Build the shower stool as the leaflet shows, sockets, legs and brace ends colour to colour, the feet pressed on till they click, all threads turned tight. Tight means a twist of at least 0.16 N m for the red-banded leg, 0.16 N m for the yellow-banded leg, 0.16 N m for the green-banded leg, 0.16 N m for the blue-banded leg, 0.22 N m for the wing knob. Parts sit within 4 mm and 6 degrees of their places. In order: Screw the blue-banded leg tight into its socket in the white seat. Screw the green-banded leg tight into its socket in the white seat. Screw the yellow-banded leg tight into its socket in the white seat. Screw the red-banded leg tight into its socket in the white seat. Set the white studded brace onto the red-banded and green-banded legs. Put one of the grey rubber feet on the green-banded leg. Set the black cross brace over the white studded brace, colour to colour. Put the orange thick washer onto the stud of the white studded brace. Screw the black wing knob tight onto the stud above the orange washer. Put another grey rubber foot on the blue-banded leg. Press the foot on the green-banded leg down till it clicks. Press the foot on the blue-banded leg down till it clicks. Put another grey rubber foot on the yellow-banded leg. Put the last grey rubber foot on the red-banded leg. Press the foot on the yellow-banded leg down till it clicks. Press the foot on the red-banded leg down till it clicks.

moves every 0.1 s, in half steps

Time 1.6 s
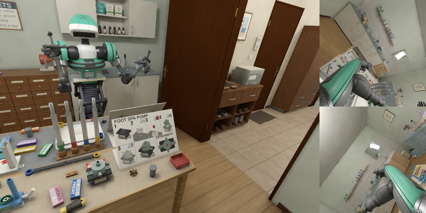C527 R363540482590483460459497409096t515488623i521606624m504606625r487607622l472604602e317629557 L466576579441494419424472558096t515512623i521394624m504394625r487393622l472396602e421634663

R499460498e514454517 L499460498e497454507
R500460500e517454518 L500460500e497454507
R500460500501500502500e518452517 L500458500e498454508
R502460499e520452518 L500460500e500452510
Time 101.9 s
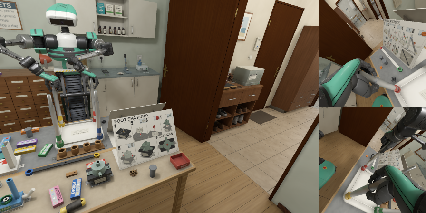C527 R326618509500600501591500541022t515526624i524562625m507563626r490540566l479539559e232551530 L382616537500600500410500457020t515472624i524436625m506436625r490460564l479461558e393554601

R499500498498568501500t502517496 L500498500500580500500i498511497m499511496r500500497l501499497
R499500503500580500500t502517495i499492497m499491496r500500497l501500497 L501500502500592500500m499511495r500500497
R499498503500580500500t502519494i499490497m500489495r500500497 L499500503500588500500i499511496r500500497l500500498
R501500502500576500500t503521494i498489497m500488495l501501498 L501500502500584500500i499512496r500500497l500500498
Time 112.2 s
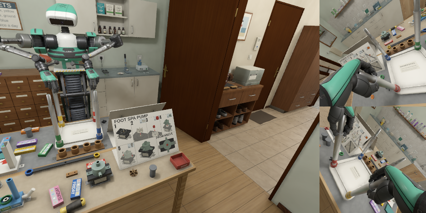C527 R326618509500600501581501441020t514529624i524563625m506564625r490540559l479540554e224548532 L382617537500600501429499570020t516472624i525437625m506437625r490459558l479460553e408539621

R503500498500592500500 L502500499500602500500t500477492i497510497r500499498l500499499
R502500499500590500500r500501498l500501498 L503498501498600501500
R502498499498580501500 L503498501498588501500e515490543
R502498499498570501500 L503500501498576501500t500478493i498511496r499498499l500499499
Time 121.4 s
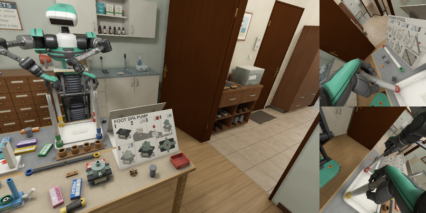C527 R326619509500600501584500554024t515526625i524564626m507565625r490540566l479539559e235554529 L382618537500600500415500448023t515474625i524436626m506436626r490460566l478461559e390548598

Rm500496500 Lt501487497i499505498m500505497r500500499l501500499
Ri500501500m500498500 Lt502475492i499509496m499510495r500500497l501500497
R499500498498520501500t501512497i500493498m500496498r500500499 L497500499500522500500t503468488i498513495m499514493e510486508
R499500498498556501500t501521494i499489497m499492496r500500497l501500497 L500500500500560500500t503470489r500500497l501500497
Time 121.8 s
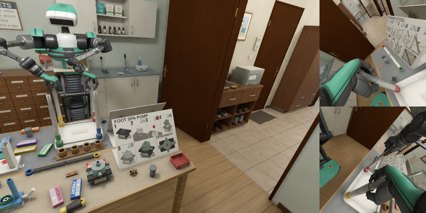C527 R326619509499600500587500550023t515526624i524564625m507563625r490540566l479539559e234554529 L382618537500600500412500452020t515472624i524437625m506437625r490460563l479461557e391547599

R498500501500580500500t501518495 L501498502500588500500i498514496m499515494r500500497
R499500503499584498500t502519495i498489497m499491497r500500497 L499498503500596500500r500500497l500500498e544466547
R498500501499582498500t504523493i498487496m500490496r500500497l501500497 L501498502500592500500i498514495r500500497l500500498
R498500501500578500500t504526491i497486495m500488495r500500497 L500500500500588500500
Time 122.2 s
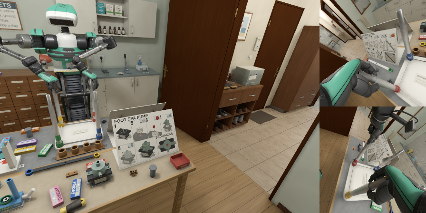C527 R326619509499600500600501495020t514528624i524563625m506562625r491540562l479539556e225549532 L382618537500600500401500514019t517472624i524437625m505437625r491460560l479461554e399541608

R499500503502576499500t505527490i497485495r500500497l500500498 L500500500498584501500m500513494r500499498l500499498e541482557
R501500502500578500500m499487494r500500497l500501498 L500500500498586501500
R501500502500582500500 L501498502500590500500
R501500502500586500500i498484494r499501498l500501498 L501500502500594500500t501470488r499499498l500499499e539500568
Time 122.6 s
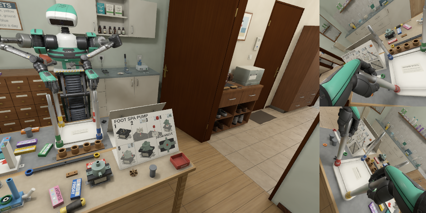C527 R326619509500600500587500450019t514529624i524563625m505563625r491540559l479540553e225546532 L382618536500600500422500563020t517472624i524438625m506437625r491459558l479460552e408539620

R503500501500592500500 L501500502500600500500
R503500501498590501500 L501500502498598501500e525498558
R503500501498580501500r500502499l500501499 L501500502498588501500t500471489r500498499l500499499e514490542
R503498501498572501500 L501500502501580502500
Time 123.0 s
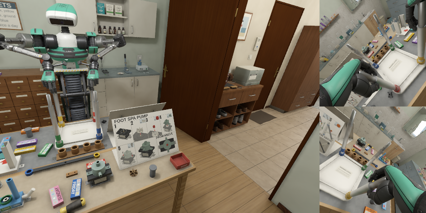C527 R326619509501600500536500407019t514528624i525563625m505562624r490541557l479541551e234547529 L381618537500600500487500599019t516471624i524437625m506437625r490458556l478459551e413538632

R502498499501568502500 L502500499501572502500
R502498499501564502500 L502498499498568501500
R503498501501560502500e559504494 L502498499498566501500e513554513
R503500501499564503500e537500497 L501498497500570500500e512586507
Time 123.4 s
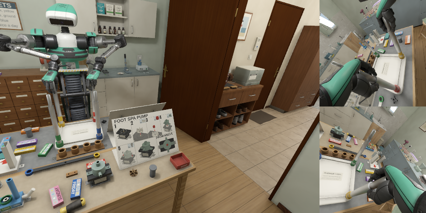C527 R326619509501600500497500400019t514528624i525563625m505562624r490542556l478541551e245549528 L381618537500600500530500595020t516471624i524437625m506437625r490457556l478458551e414542634

R501500502499572503500 L502500499500578500500e502588489
R500500500501580502500 L500500500500588500500
R500500500501586502500 L500500500500596500500
R500500500501592502500e574506510 L499500498498602501500
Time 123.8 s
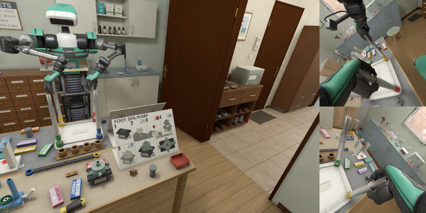C527 R326619509501600500442500419019t514528624i525563625m505562624r490542556l478541551e258552528 L382618537500600501582500558020t516471624i524437625m506437625r490457556l478458551e413556629

R500500500501594502500e579480514 L499500498498606501500
R500500500501592502500t507527490i496484494m501489495r500501499l500501500e570468518 L498500501500602500500e447508410
R498500501501580502500e557472517 L497500499499584498500
R498500501501568502500t511527490m500487494e546480517 L497498499501568497500
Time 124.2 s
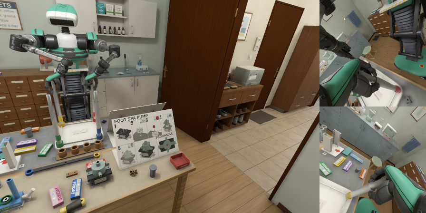C527 R326619509500600499405500468019t509529623i524562625m507564625r490543556l478542551e271547531 L382619537499600499600501494019t519471624i524437625m505438625r490457556l478458551e404559612

R497500502500562500500e536486514 L498500501501562497500t496472489
R498498504502552499500t515527490i497486495m498486494e527488511 L498500501501554497500
R499498503502532499500t517527490 L498498501501534497500t492472489i498515495
R501498502500508500500 L499498503501510497500
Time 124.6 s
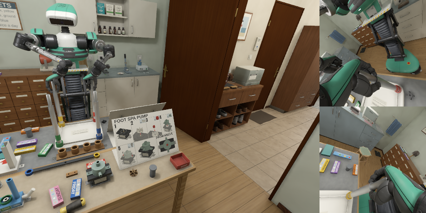C527 R326619509500600500400500502018t507529623i524560625m506564625r490543556l478542551e277545533 L382618536499600500592501460018t522471624i524437625m505439625r490457556l478458551e396558603

R501500502500490500500t519528490m500485494e502488503 L499500503501490497500t489472489
R500498500500480500500e499480503 L499500503501480497500
hold
Rt518528489i497485494 Lt490471488m501511495
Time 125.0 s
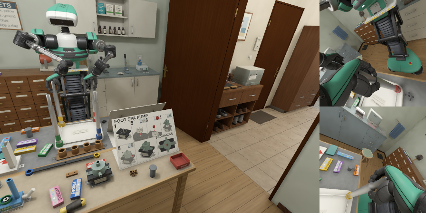C527 R326619509499600499400499492019t510529623i524561625m507564625r490543556l478542551e277542534 L382618537499600500595501469018t520471624i524438625m505439625r490457556l478458551e398559606

R499500498
hold
R500500500500500500500t512519494i498490496m499490496 Lt494481494i498509497m500508497
Rt503505499i499498499m500498499 Lt498495499i499502499m500502499
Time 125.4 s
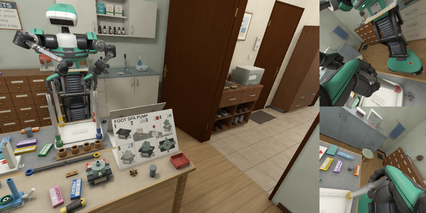C527 R326619509499600499400499492020t512528624i524562625m507564625r490543556l478542551e277542534 L382619537499600500595501469019t520471624i524437625m505438625r490457556l478458551e398559606

Rt499499500i500501500m500501500 Lt500501500i500499500m500499500
Rt499499500i500501500m500501500 Lt500501500i500499500m500498500
Rt500499500i500502500m500502500 L500500500500500500500t499501500i500498500m500498500
Rt501498500i500502500m500502500 Lt499502500i500497500m500498500
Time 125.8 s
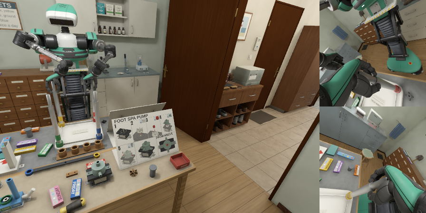C527 R326619509500600499400500492024t510526624i524564625m507566625r490543556l478542551e277542534 L382619537500600500595500468023t521474625i524436625m505436625r490457556l478458551e398559606

Rt502494500i500508500m500507500r500499502l500499501 Lt498506500i500493500m500493500r500501502l500501501
Rt503492500i500510500m500508500r500497503l501497503 Lt496509499i500491500m501490500r500504503l501503503
Rt503495500r500498506l500499504 Lt496505500r500501505l500501504
Rm499502500r500499504l500499503 Lr500501504l500501503
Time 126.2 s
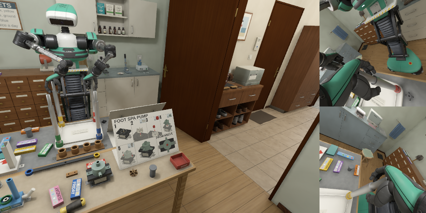C527 R326620509500600499400499492040t513519624i524573625m507574625r490540559l478540553e277542534 L382619537499600500595501469040t517482624i524427625m506427625r490460559l478460554e398559606

R500498500i499501500l501499505 Lt498499500i499499500r500499505l500499504
Rr500500502 Ll501501504
Rl501500504 Lr500500503
Rt501501500r500500502l500500502 Ll501501502
Rr500500502 Lr500501501
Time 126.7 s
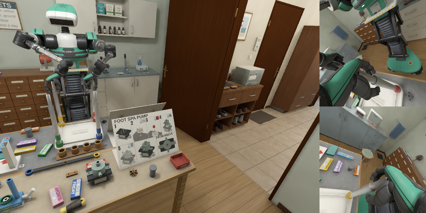C527 R326619509500600499400499492040t515519624i523574625m506574625r490540564l479539559e277542534 L382619537500600500595500469040t515481624i523426625m506426625r490459565l479461559e398559606

Rr500500502 Lr500501501l500500501
Rr500500502
Lr500500501
hold
R498500501 L498498501
L497498502
R498498501
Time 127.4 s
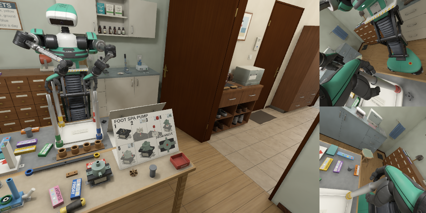C527 R326619509500600499400499492040t515519624i523574625m506574625r490540566l479539560e277542534 L382618537500600500595500469040t515481624i523426625m506426625r490460566l479461560e398559606

hold
hold
hold
R500500500500494500500 L500500500500496500500
R499498503500460500500 L500498500500472500500
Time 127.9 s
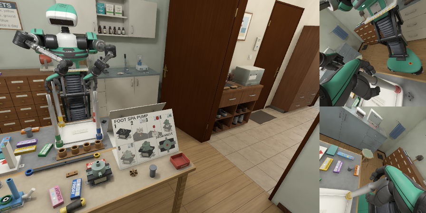C527 R326619509500600499400499492040t515519624i523574625m506574625r490540566l479539560e277542534 L381618537500600500595500469040t515481624i523426625m506426625r490460566l479461560e398559606

R501498504500422500500 L503498501500446500500
R501496504500402500500e459458494 L502498503500432500500
R499498503500398500500 L499498503500428500500
R498498501500400500500 L498496501498428501500e542488566
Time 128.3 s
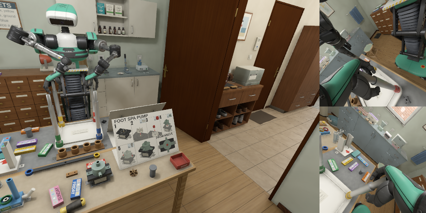C527 R326619509500600500419500442040t515519624i523574625m506574625r490540566l479539560e269535532 L382618537500600500600500505040t515481624i523426625m506426625r490460566l479461560e407559617

R498500501501406502500 L499498498498434501500
R500500500500440500500 L499498498498458501500
R500500500500476500500
L500500500500496500500
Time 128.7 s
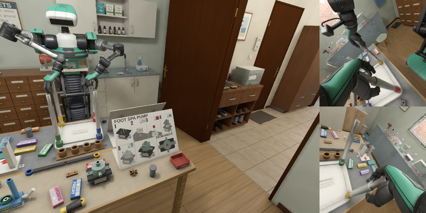C527 R326619510500600500461500408040t515519624i523574625m506574625r490540566l479539560e260532531 L381618537500600500591500542040t515481624i523426625m506426625r490460566l479461560e411557625

hold
hold
R499498498t500502500i500498500m500497500 L503500501t500497500i500502500m500503500
R501500497t500504500i500496500m500495500 L504500502t500495500i500504500m500505500
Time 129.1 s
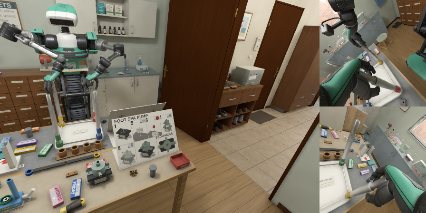C527 R326619510500600500461500408040t515519624i523574625m506574625r490540566l479539560e260532531 L382618537500600500590500543040t515481624i523426625m506426625r490460566l479461560e412557625

R501500497502500499500i500496500m500495500 L503500501i500504500m500505500
R500500500t500503500i500496500m500495500 Lt500496500i500504500m500505500
Rt500503500i500496500m500495500 Lt500496500i500504500m500505500
Ri500496500m500495500 Lt500496500i500504500m500505500
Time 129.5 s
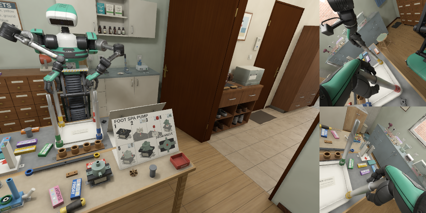C527 R326619509500600501461501408030t515523624i523569625m506567625r490540566l479539560e260532531 L382618537500600500590500543029t515475624i523431625m506432625r490460566l479461560e412557625

Rt500503500i500496500m500495500 Lt500496500i500504500m500505500
Rt500503500i500496500m500495500 Lt500496500i500504500m501500500
Rt500500501i500496500m500500499 Lt500501500i500505500m500499499
R501500502500506500500t500498500i500496500m500501499 L501500502502504499500t500493498i500502499m500505498r500500499
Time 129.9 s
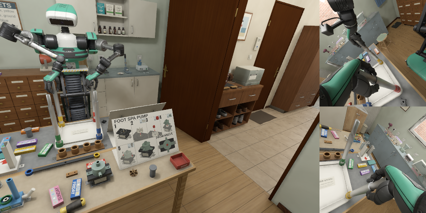C527 R326619509500600501460501408024t515525625i524564625m506564625r490540566l479539560e260532531 L382618537500600500590500543024t515473625i524435626m506434625r490460566l479461560e412557625

R501500502500532500500t500506498i500498499m500495498e527502504 L501500502502520499500t501481494i499507497m499511496r500500497l500500498
R501500502500560500500t501518495i499493497m500489497r500500497l500500498 L500500500500538500500t502476492i498510496m500513495l501500497
R501500502500576500500t502524493i498490496m499487495l501500497 L500500500500548500500m500512496r500500497
R500500500500578500500t504522494r500500497 L500500500500552500500r500500497l501499497
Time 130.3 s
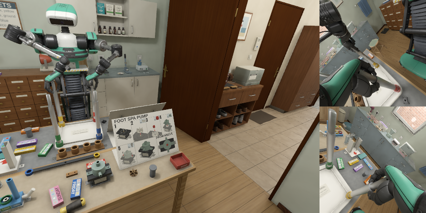C527 R326619509501600500431501427020t511527623i523561624m506563625r490540564l479539558e267535532 L382619537500600500598500522020t518471624i523435625m506437625r490460563l479461557e408558620

R498500501500572500500t508524492i498491497m499485493r500500497l501501497e541524506 L499500503500554500500t498476491i499512496m499511495r500500497
R498500501500564500500t512527491i498490497m500483493 L498500504500558500500t496473490i499515496m500512495r500500497l500500498
R498500501500560500500t515530489i498490497m500482492r500500497l500500498 L498500504502560499500t494471488i498517495m500513494r500500497l500500498
R498500501500556500500t516531489r500500497l500500498 L498498504502556499500t492471488l500500498e458494444
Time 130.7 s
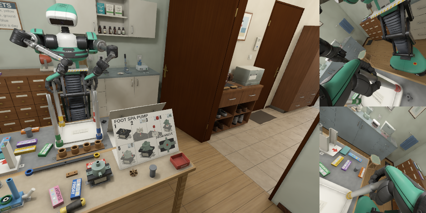C527 R326619509500600500404500471018t505528623i523559624m508563626r491540560l479540554e274539533 L382619537500600500598500478017t525469624i523435625m505439625r491460559l479460554e401560610

R500500500500536500500t518530489m498481491l500500498 L499498503502536499500t490471488i498517494r500499498l500499498
Rt521531489r499501498l500501498 L499498503t488472488m501511495l500499498
R500500500500492500500t523531488m496480490l500501498 L501498504500492500500t485472488m501510495r499499499
R500500500500482500500 L501498504500482500500
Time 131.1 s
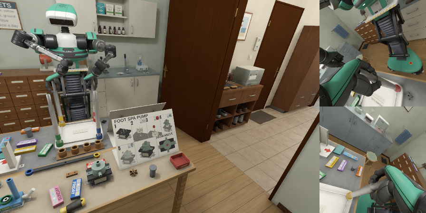C527 R326619509500600500403500477017t504528623i523558624m506563626r490541558l479541552e275541533 L382618537500600500596500473017t526469624i524435625m505440625r490459557l478459552e398559606

R500500500500486500500t525531488r500501499l500501499 L499500503500484500500t484472487r499499499l500499499
R499500498500494500500 L499500503502494499500
Rt523531487i498489495m501482491r500501499 Lt484471487i498516494m501511494r500499499
hold
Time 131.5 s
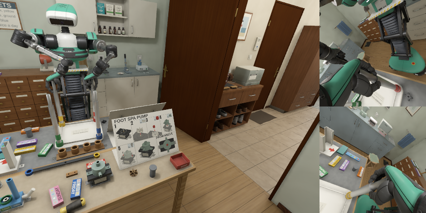C527 R326619510500600501404500471018t508529623i524560624m505562625r490542557l478541551e274540533 L382619537500600500598500478017t524469624i524435625m505439625r490458556l478458551e400559608

R501500497t516524492i498492497m501487494r500501499 Lt490477491i499512496m501509496
Rt506508498i499497499m499495498r500501500 Lt495493498i499504499m501503499
Rt499499500i499500500m499500500r500499500 Lt500501500i500499500m500499500
Rt500499500i499501500m499501500 Lt500501500i500499500
Rt501499500i500502500m500501500 Lt499501500i500498500m500498500
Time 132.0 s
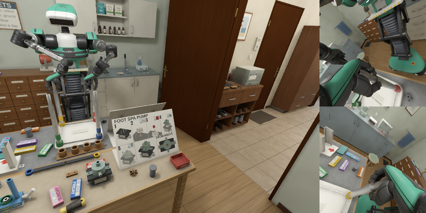C527 R326619509500600500404500472021t506526623i524560624m504564626r490542556l478541551e274541533 L382619537500600500597500477020t525471624i524434625m505438625r490458556l478458551e400559608

Rt501499500i500503500m500502500 Lt499502500i500498500m500497500
Rt503496500i500506500m500505499r500500502l500499501 Lt497505500i500495500m500492500r500501502l500501501
Rt506491501i500511501m501511500r500500504 Lt494510500i500492500m501488500
Rt506494501m502508500r500499503l500498505 Lt493507500i500495500m501491500r500501506l501502505
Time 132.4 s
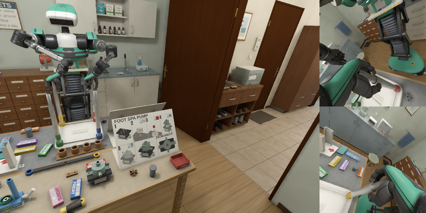C527 R326619509500600500404500472033t509521623i524568625m504570625r490541558l478541552e275541533 L382619537500600500597500477033t522477624i524428625m505430625r490459558l478459552e400559608

Rt505497501i500506501r500499506 Lt494504500m501496500l501501504
Rt503500500 Ll501502504
Rt502501500r500500504l501500502 Lm501500500r500500502l500501504
Rl501500502 Lt499500500r500500502
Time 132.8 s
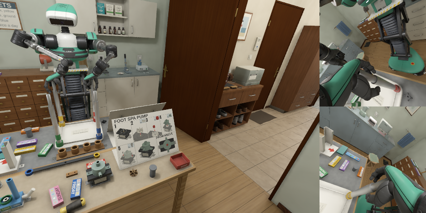C527 R326619509500600500404500472040t514519624i524574626m506575625r490540564l478539557e275541533 L382619537500600500597500477041t516481624i524426625m506425625r490459563l479461557e400559608

Rr500500502 Lr500500502
Rl500500502 Lr500500502
R500494500t500499500i500501500m500501500 L500494500t499501500i500499500m500499500
R500476500 L500476500
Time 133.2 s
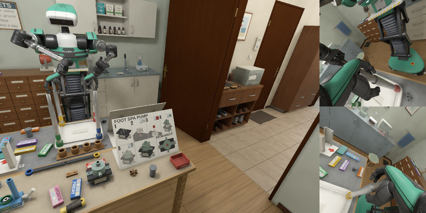C527 R326619509500600500404500472041t515519624i524574626m506575625r490540566l479539559e275541533 L382618537500600500597500477041t515481624i524425625m506425625r490459565l478461559e400559608

R500454500i500501500 L500452500r500500501l501500501
R498430501e491462504 L498426501
R498414501e488452508 L499410503
R500408500499500498500e491436516 L499408503496498501500e512456514
